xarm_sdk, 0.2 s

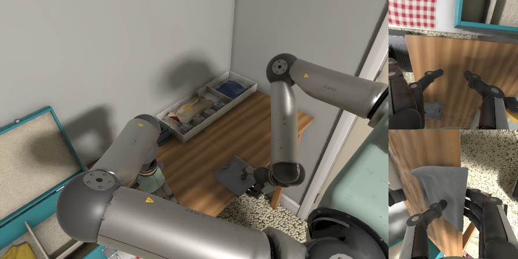R 415 -105 10, 62 1 -79, -79 -1 -62, 26, tips 0 -21 145, 23 22 146, 0 22 146, -23 21 146. L 560 218 120, 6 -1 -100, 100 1 6, 39, tips 0 30 145, 23 -102 130, 0 -27 146, -23 -103 129. Base. Camera 96 459 886, 53 -49 -69, -70 -71 -3
right.set_servo_cartesian([415.3, -105.3, 10.4, -141.9, 0.0, -89.4])
right.set_gripper_position(173)
right.move_thumb(0.0, -21.3, 144.5)
right.move_index(23.0, 22.2, 146.4)
right.move_middle(0.0, 22.1, 146.4)
right.move_ring(-23.0, 21.3, 146.4)
left.set_servo_cartesian([559.6, 218.4, 119.6, 176.6, 0.4, 90.7])
left.set_gripper_position(264)
left.move_thumb(0.0, 29.5, 144.8)
left.move_index(23.0, -102.3, 129.5)
left.move_middle(0.0, -27.4, 146.4)
left.move_ring(-23.0, -102.7, 128.9)
base.move(0.0, 0.0, 0.0)

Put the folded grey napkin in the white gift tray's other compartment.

right.set_servo_cartesian([412.6, -104.7, 11.5, -141.3, -0.3, -89.3])
right.set_gripper_position(121)
right.move_thumb(0.0, -18.4, 144.6)
right.move_index(23.0, 17.3, 146.4)
right.move_middle(0.0, 17.2, 146.5)
right.move_ring(-23.0, 17.4, 146.4)
left.set_servo_cartesian([559.7, 218.2, 119.6, 176.6, 0.4, 90.7])
left.set_gripper_position(265)
left.move_thumb(0.0, 29.7, 144.8)
left.move_index(23.0, -102.1, 129.2)
left.move_middle(0.0, -26.8, 146.3)
left.move_ring(-23.0, -102.9, 128.6)
base.move(0.0, -0.2, 0.0)
